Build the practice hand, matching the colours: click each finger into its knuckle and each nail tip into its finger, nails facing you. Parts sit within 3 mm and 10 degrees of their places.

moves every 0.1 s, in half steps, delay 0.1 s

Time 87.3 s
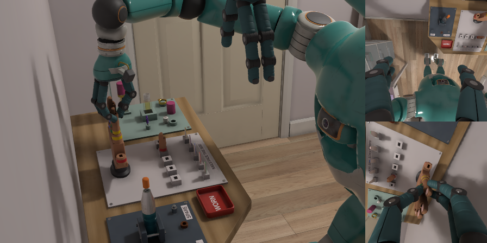C529 R455629492493600496421492439004t500488644i512510646m488509646e499585556 L519570422500600501474499597126t500575645i512426647m488426647e566547376

R498526502
R500516500
R500508500
R500500498e502494498
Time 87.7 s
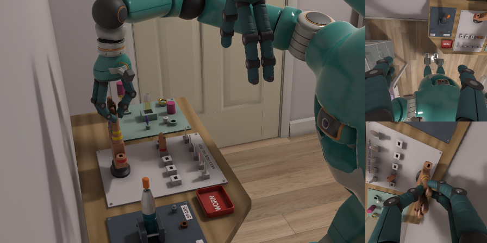C529 R454630493494600496421492439004t500488644i512510645m488510646e499585556 L519570422500600501474500597126t500575645i512426647m488426647e566547376

R500494498e502490496
R502494498
hold
hold
hold
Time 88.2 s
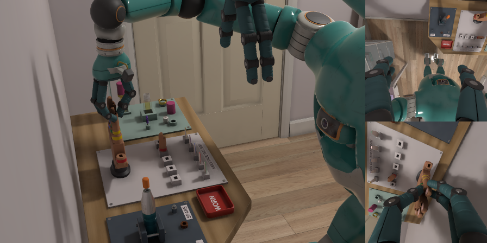C529 R454629493494600496421493439005t500488644i512511646m488510646e499584555 L519570422500600501474500597126t500575645i512426647m488426647e566547376

hold
Rt500511495i500492497m500491496
R500496498t500501500i500499500m500499500
Rt500499500i500501500m500501500
R502496500t500498500i500503500m500503500
R502482500t500497499i500504499m500504499
R500464500t500492500i500509500m500511500
R502442502t500492500i500509500m500511499
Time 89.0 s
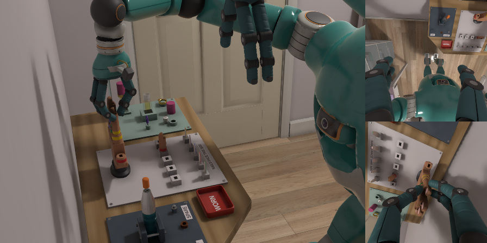C529 R454627493494600496421493439011t500485645i512513646m488513647e500583555 L519570422500600501474500597126t500575645i512426647m488426647e566547376

R505428506t500495501i500507501m500507500
R511438513t500498500
R520464520500502500500
R531502533500504500500t500499500
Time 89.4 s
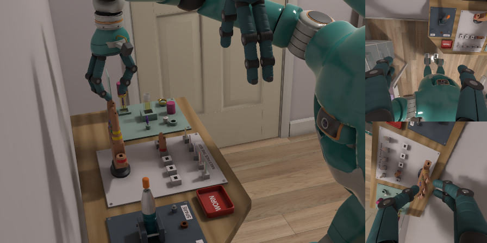C529 R456614494494600496421493438027t500478645i512522646m488522646e501578554 L519570421500600501474500597126t500575645i512426647m488426647e566547376

R540536543500506500500e522506566
R546560546498506500500
R548572548498506500500
R546576548500506500500
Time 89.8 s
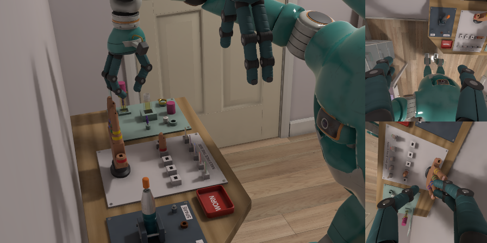C529 R464620502493600496419492442028t500477645i512522647m488522646e505579567 L519570422500600501474499597126t500575645i512426647m488426647e566547376

R546578546500506500500
R544582544498506500500
R540584539498506500500
R531588529
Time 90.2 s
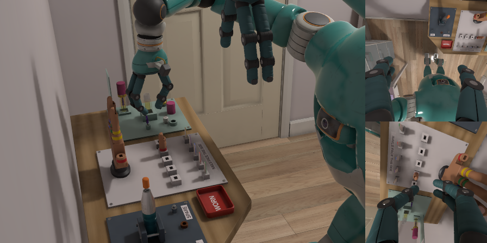C529 R474637512492600496417491446028t500477645i512522647m488522646e512585581 L519570422500600501474499597126t500575645i512426647m488426647e566547376

R520588520e512518519
R509574509
R502558504
R500538500
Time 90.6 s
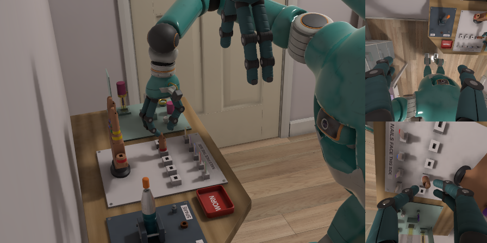C529 R479655517492600496416491447028t500477645i512522647m488522646e515589586 L519570422500600501474500597126t500575645i512426647m488426647e566547376

R500522500
R500510500
hold
hold
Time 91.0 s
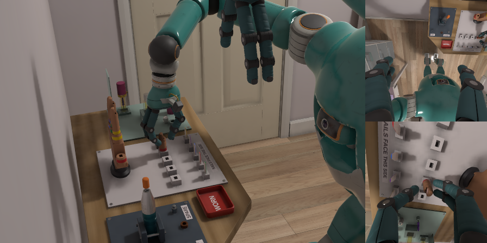C529 R479661517492600496416491447028t500477645i512522647m488522646e515592586 L519570422500600501474500597126t500575645i512426647m488426647e566547376

R500500500
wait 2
R500500500500502500500t500504500i500495500m500495500
hold
Rt500504500i500495500
Rt500504500i500495500m500495500
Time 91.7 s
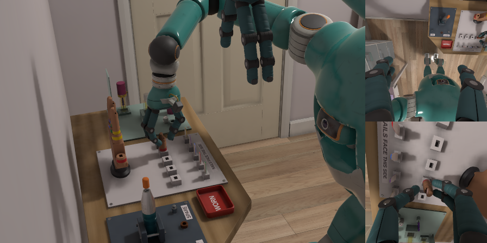C529 R479661517492600496415491448022t500480645i512519647m488519646e515592586 L519570422500600501474500597126t500575645i512426647m488426647e566547376

Rt500504500i500495500m500495500
Rt500504500i500495500
Rt500504500i500495500m500495500
R500498500t500502500i500495500m500495500
